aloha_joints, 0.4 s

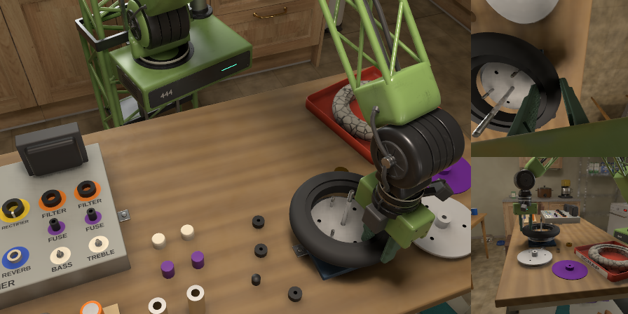R joints 4 38 96 0 46 91, 886 -53 74, 1 0 -100, 100 -8 1, 36. Torso joints 567. Base. Camera 1106 -507 769, -55 40 -73, 58 81 0
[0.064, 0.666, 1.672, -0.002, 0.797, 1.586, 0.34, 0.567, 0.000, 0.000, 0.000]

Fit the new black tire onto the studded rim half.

[0.064, 0.672, 1.671, -0.002, 0.798, 1.585, 0.00, 0.567, 0.000, 0.000, 0.000]
